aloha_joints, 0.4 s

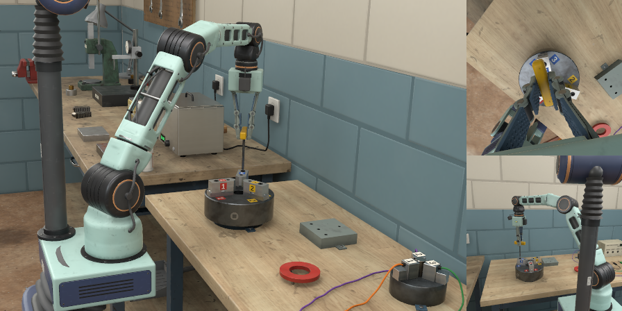R joints -22 30 22 65 -11 87 -21, 484 317 247, 0 -1 -100, 89 -47 0, 16. Torso joints 293. Base. Camera -259 -1382 690, 37 89 -27, 93 -38 3
[-0.385, 0.524, 0.379, 1.135, -0.189, 1.521, -0.359, 0.12, 0.293, 0.000, 0.000, 0.000]

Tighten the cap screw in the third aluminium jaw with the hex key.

[-0.287, 0.547, 0.554, 1.139, -0.284, 1.528, -1.259, 0.00, 0.293, 0.000, 0.000, 0.000]
